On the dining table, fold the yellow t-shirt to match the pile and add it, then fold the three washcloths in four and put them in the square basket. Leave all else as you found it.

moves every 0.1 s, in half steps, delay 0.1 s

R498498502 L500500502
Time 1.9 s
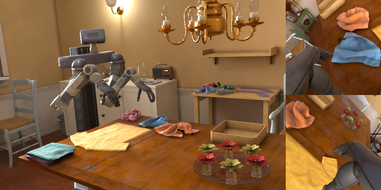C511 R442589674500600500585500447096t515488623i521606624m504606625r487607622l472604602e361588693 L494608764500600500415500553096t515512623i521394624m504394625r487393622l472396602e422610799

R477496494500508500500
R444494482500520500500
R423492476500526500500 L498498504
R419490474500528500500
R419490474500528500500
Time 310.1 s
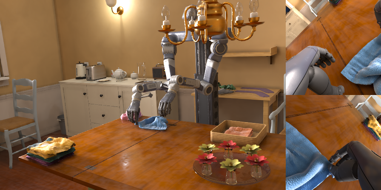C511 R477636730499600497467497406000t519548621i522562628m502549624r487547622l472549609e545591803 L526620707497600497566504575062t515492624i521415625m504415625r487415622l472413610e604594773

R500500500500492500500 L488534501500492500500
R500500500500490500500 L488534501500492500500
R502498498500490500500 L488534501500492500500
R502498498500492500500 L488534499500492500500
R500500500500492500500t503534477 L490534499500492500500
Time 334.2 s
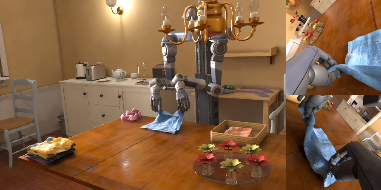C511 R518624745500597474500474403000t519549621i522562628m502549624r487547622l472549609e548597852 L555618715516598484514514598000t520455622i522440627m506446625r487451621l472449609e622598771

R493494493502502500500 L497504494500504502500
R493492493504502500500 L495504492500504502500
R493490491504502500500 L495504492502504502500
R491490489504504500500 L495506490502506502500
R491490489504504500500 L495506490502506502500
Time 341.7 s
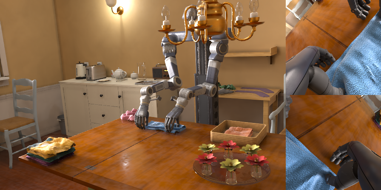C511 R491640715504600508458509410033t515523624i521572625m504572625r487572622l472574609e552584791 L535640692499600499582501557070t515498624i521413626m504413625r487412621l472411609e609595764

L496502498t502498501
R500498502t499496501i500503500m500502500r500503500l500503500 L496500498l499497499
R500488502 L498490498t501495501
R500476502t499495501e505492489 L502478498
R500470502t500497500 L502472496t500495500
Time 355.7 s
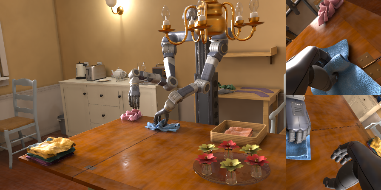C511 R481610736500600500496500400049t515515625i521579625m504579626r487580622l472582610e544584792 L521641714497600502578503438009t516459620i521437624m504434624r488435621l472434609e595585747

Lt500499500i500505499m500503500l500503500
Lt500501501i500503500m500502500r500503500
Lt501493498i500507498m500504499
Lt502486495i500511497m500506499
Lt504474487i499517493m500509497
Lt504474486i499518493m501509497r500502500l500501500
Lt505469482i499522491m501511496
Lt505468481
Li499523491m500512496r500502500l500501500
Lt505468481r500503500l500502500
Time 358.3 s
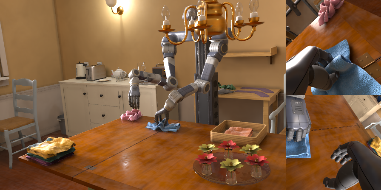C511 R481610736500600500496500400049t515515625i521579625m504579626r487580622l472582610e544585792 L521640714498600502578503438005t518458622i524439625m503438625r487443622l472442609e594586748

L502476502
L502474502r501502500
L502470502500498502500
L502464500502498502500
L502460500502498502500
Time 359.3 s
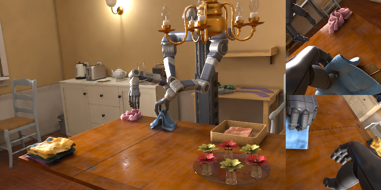C511 R481610736500600500496500400049t515515625i521579625m504579626r487580622l472582610e544584791 L522622714494600504581507441005t517458622i523439626m503438625r488444622l472443609e594586749

L506460495505488510500
L508464495507486511500t505464478
L508466495507486509500
L507468493505488510500
L505470493505488510500i496527488
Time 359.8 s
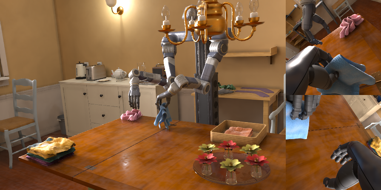C511 R481610736500600500496500400049t515515625i521579625m504579626r487580622l472582610e544584791 L523611713486599508586517452005t517458622i523438626m503438626r488444622l472443609e595587750

L508474495505490508500l500501500
L506478497503492506500
L504484498502494504500r500502499
Lt504464478
hold
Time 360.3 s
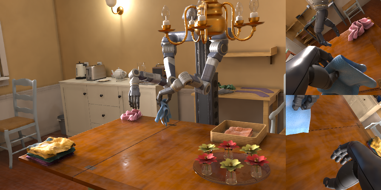C511 R481610736500600500496500400049t515515625i521579625m504579626r487580622l472582610e544584791 L524605711478597510588524460004t517457622i525439626m503438626r488444622l472444609e597588751

hold
Lm502516493
Lt504464477i495528487
hold
hold
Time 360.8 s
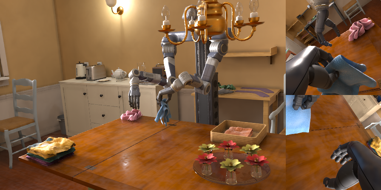C511 R481610736500600500496500400049t515515625i521579625m504579626r487580622l472582610e544584791 L524605711478597510589524460004t517457622i524438626m503438626r487445622l472444609e597588751

hold
hold
hold
hold
hold
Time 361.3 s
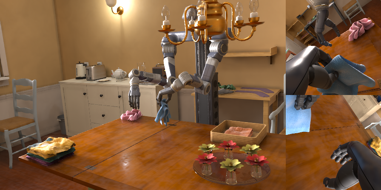C511 R481610736500600500496500400049t515515625i521579625m504579626r487580622l472582610e544584791 L524605711478597510588524460004t516457622i520438626m503438626r487445622l472444609e596588751

hold
hold
R499496510500502500500t500501500i500499500m500498500r500499500l501498500 L510496495500494502500
R498492518500504500500 L517492488500490504500
R497490524500506500500 L522490484501488506500
R497490526500506500500i500499500r500499500 L522490484501488508500
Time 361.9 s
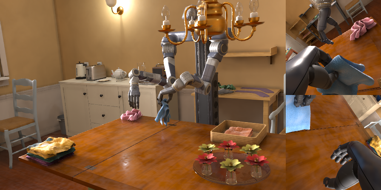C511 R480610738500600500495500400048t515515625i521579625m504578626r487579622l473580609e544584792 L526604709476597510590525464004t515457622i520438626m503438626r487445622l472444609e598589752

R495490529500506500500 L524490481501486508500
R493490529500508500500 L526490479501486506500
R493490531500508500500 L530488477503486506500
R496490535500508500500 L532488475503484508500
R496490537500508500500 L535488472501482510500
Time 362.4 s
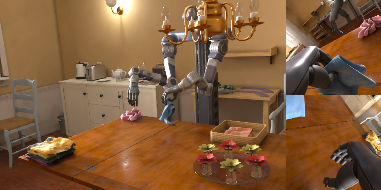C511 R478607745500600500488500401047t515516625i521578625m504578626r487578622l473580610e544586794 L532601704469595507592532476004t515457622i520438626m503437626r487444622l472444609e602591753

R494490537500508500500 L537490472501482510500e509506509
R494490537500510500500 L539490470503482508500
R494490539500510500500 L539490468503480508500
R494492541500510500500 L543488465501480510500
R494494541500510500500 L545488465501480510500
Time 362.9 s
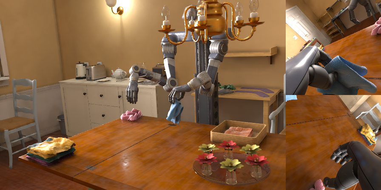C511 R477605755500600500479500402047t515516625i521578625m504578626r487578622l473580610e544588797 L542599695460592503591540493004t514457621i520438626m503437626r487444622l472444609e605593755

R494496541500510500500e502502504 L546490461499476508500
R494496541502510500500 L550490459499474508500
R496498541502510500500 L554488456497474508500
R494498543500512500500 L556488454497472508500
R496498541500510500500 L557488452497472508500
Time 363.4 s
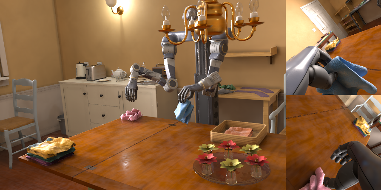C511 R475604766500600500470500405047t515516625i521578625m504578626r487578622l473580610e545589800 L555596683453588492587548513004t514457621i520438626m503437626r487444622l472444609e609594756

R496500541500510500500 L559490452497472508500
R496500541500510500500 L559490450497472508500
R498500538500510500500 L559492452497472508500
R498500538500510500500 L557494454497472508500e498498498
R498500536500510500500 L556496456497472508500
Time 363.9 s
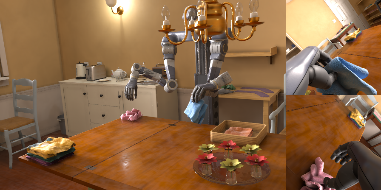C511 R473604777500600500460500408047t515516625i521578625m504578626r487578622l473580610e545591804 L571593668450583477576555534004t513457621i520438626m503437627r487444622l472444609e612595756

R498500534500510500500 L554498456497474506500
R498502534500508500500 L554500458498476504500
R499502532500508500500 L552500460498478502500
R499502530500508500500 L552500460496480502500
R499502528500506500500 L550500463496480502500
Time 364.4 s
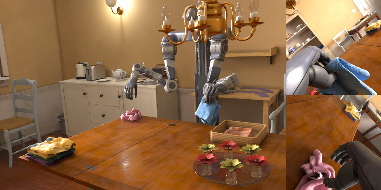C511 R472604786500600500452500412047t515516625i521578625m504578626r487578622l473580610e546593807 L586593656453580463563560549004t512456621i520438626m503437627r487443623l472444609e612594754

R499502526500506500500 L549500465496480502500
R501502524500506500500 L547502467496480502500
R500500520500504500500e502500500 L543502469498482502500
R501500512e502500496 L539502472498482502500
L536502474496482502500
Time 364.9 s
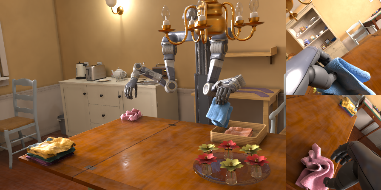C511 R472605793500600500447500415047t515516625i521578625m504578626r487578622l473580610e546594809 L599593645458578453552563558004t512456621i520439626m503436627r487443623l472444609e611593750

L532504479498486502500
L528504483500490500500
R500500502500502500500 L526506483500492500500e492494485
L523506486498492500500e492494485
L521508488500492500500
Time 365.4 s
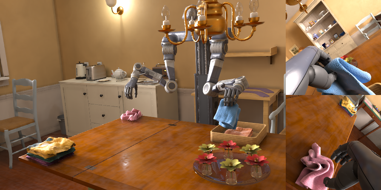C511 R472605793500600500447500415047t515516625i521578625m504578626r487578622l473580610e546594809 L608595639463577448544564563004t512456621i520439626m503436627r487443623l472444609e610592747

L519508488500494500500
R502498502 L517508490498494500500
L515508492500494500500
L514508495500494500500
L512506495
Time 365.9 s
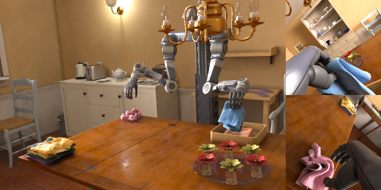C511 R472605793500600500447500415047t515516625i521578625m504578626r487578622l473580610e546594809 L613598635466577445540564566004t512456621i520439626m503436627r487443623l472444609e610592745

L508504497500498500500
L502500500500498500500
hold
L500498504
hold
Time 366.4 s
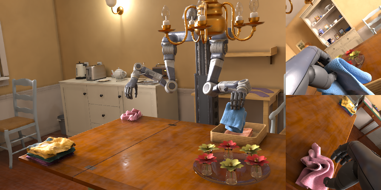C511 R472605793500600500447500415047t515516625i521578625m504578626r487578622l473580610e546594809 L615599634468577444538564566004t512456621i520439626m503436627r487443623l472444609e610592745

hold
hold
hold
hold
hold
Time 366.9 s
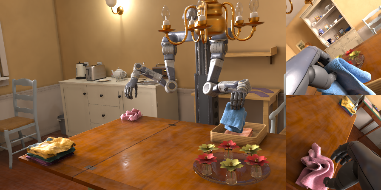C511 R472605793500600500447500415047t515516625i521578625m504578626r487578622l473580610e546594809 L615599634468577444538564566004t512456621i520439626m503436627r487443623l472444609e610592745

hold
hold
hold
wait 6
L499480510504500498500
L498460518508500495500
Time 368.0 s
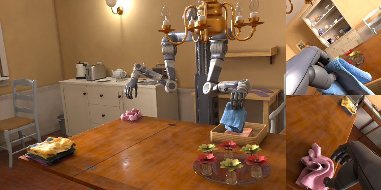C511 R472605793500600500447500415047t515516625i521578625m504578626r487578622l473580610e546594809 L615599634468577444538564566004t512456621i520439626m503436627r487443623l472444609e610592745

L498452520509500493500
L498454522512500495500
L498456520510500495500
L498456520510500495500
L498456520510500495500
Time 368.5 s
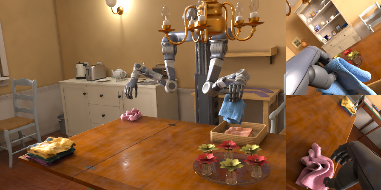C511 R472605793500600500447500415047t515516625i521578625m504578626r487578622l473580610e546594809 L614588639472583451541556572004t512457621i520439626m503436627r487443623l472444609e609591743

L498456518510500495500
L499474512
L501490506
hold
hold
